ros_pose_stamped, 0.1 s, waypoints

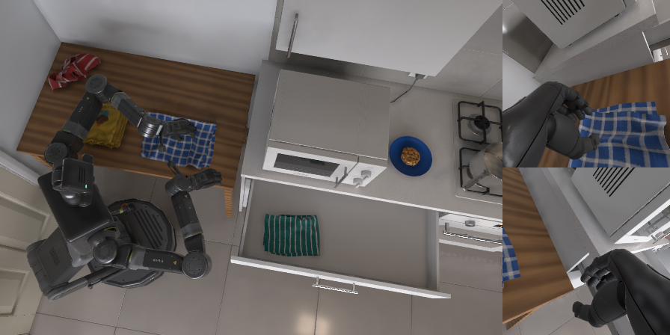R 522 -140 931, 16 -1 -99, 99 -4 16, 33, tips 15 23 124, 21 71 125, 4 71 125, -13 71 122, -27 73 109. L 541 86 930, 16 -2 -99, -96 21 -16, 32, tips 15 -24 124, 21 -70 126, 4 -71 125, -12 -71 121, -27 -73 110. Base. Camera 352 -601 2441, 22 26 -94, 84 -54 5
right_pose: {position: {x: 0.5225, y: -0.1400, z: 0.9306}, orientation: {x: 0.719, y: 0.690, z: 0.056, w: 0.060}}
right_gripper: {position: 0.0330}
right_thumb: {thumb_x: 0.0151, thumb_y: 0.0231, thumb_z: 0.1242}
right_index: {index_x: 0.0207, index_y: 0.0709, index_z: 0.1252}
right_middle: {middle_x: 0.0040, middle_y: 0.0712, middle_z: 0.1251}
right_ring: {ring_x: -0.0130, ring_y: 0.0715, ring_z: 0.1217}
right_little: {little_x: -0.0273, little_y: 0.0734, little_z: 0.1091}
left_pose: {position: {x: 0.5409, y: 0.0863, z: 0.9299}, orientation: {x: -0.624, y: 0.777, z: -0.060, w: 0.057}}
left_gripper: {position: 0.0316}
left_thumb: {thumb_x: 0.0149, thumb_y: -0.0237, thumb_z: 0.1243}
left_index: {index_x: 0.0209, index_y: -0.0702, index_z: 0.1256}
left_middle: {middle_x: 0.0042, middle_y: -0.0705, middle_z: 0.1251}
left_ring: {ring_x: -0.0123, ring_y: -0.0708, ring_z: 0.1212}
left_little: {little_x: -0.0270, little_y: -0.0728, little_z: 0.1096}
base: {forward: 0.0000, left: 0.0000, turn_left: 0.000}

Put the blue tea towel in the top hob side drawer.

right_pose: {position: {x: 0.5284, y: -0.1272, z: 0.9266}, orientation: {x: 0.737, y: 0.672, z: 0.047, w: 0.051}}
right_gripper: {position: 0.0357}
right_thumb: {thumb_x: 0.0152, thumb_y: 0.0214, thumb_z: 0.1242}
right_index: {index_x: 0.0206, index_y: 0.0723, index_z: 0.1252}
right_middle: {middle_x: 0.0040, middle_y: 0.0727, middle_z: 0.1251}
right_ring: {ring_x: -0.0129, ring_y: 0.0728, ring_z: 0.1216}
right_little: {little_x: -0.0274, little_y: 0.0749, little_z: 0.1090}
left_pose: {position: {x: 0.5795, y: 0.1090, z: 0.9199}, orientation: {x: -0.550, y: 0.833, z: -0.046, w: 0.042}}
left_gripper: {position: 0.0338}
left_thumb: {thumb_x: 0.0150, thumb_y: -0.0224, thumb_z: 0.1243}
left_index: {index_x: 0.0209, index_y: -0.0706, index_z: 0.1256}
left_middle: {middle_x: 0.0043, middle_y: -0.0718, middle_z: 0.1251}
left_ring: {ring_x: -0.0123, ring_y: -0.0720, ring_z: 0.1212}
left_little: {little_x: -0.0271, little_y: -0.0731, little_z: 0.1096}
base: {forward: 0.0001, left: 0.0001, turn_left: 0.000}
